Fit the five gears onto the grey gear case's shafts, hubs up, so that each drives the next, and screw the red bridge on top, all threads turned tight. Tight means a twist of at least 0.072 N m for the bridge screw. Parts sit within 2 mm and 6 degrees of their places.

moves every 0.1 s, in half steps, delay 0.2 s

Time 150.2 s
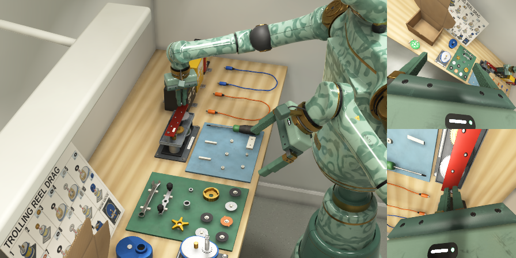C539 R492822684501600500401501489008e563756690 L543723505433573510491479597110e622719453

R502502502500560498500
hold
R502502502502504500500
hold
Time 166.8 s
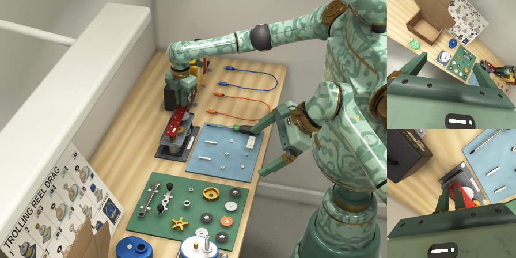C539 R492822684500600500590500457014e563756691 L543723505433573510491479597110e622719453

R500500500500396502500
R500500500500394502500
R502500502500396500500
R502498500500396500500e498492504
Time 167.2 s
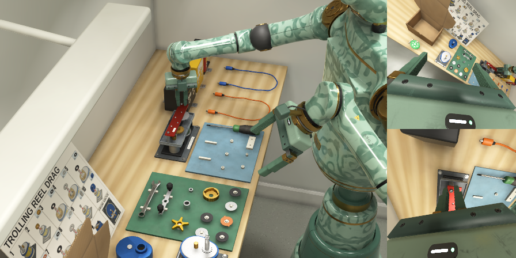C539 R492822684500600500594500535014e563756691 L543723505433573510491479597110e622719453

R500498500498396502500
R500498500498396502500
R502500500500396500500
R500500500500394500500
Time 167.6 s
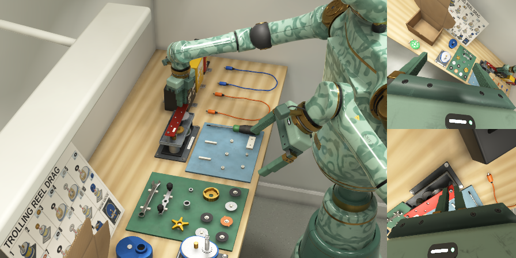C539 R492822684500600500550500587014e563755692 L543723505432573510491479597110e622719453

R500500500500422502500
R500498500500464502500
R500498500500490500500
hold
